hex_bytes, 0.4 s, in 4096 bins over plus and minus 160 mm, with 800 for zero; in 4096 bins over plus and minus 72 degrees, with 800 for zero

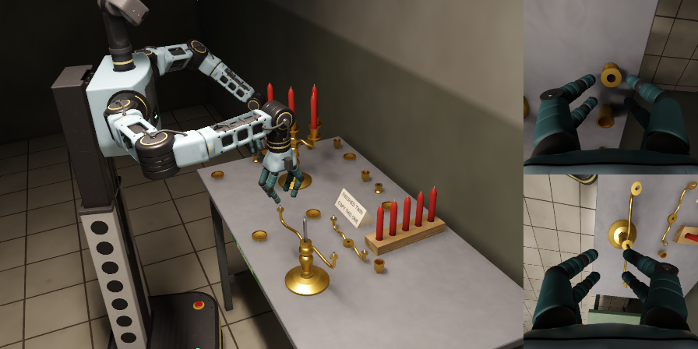R 1 756 1220, 0 100 0, 87 0 50, 32, tips 19 -24 131, 19 24 131, -19 25 131, -19 -24 131. L -80 1030 1995, 0 100 0, -43 0 90, 39, tips 19 28 131, 19 -28 131, -19 -28 131, -19 28 131. Base. Camera 1828, -3 50 87, 100 7 0

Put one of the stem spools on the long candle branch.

800800800800800800B67800800800800800800800800800800800800801801859800800800A56800800800800800800800800800800800800800800800
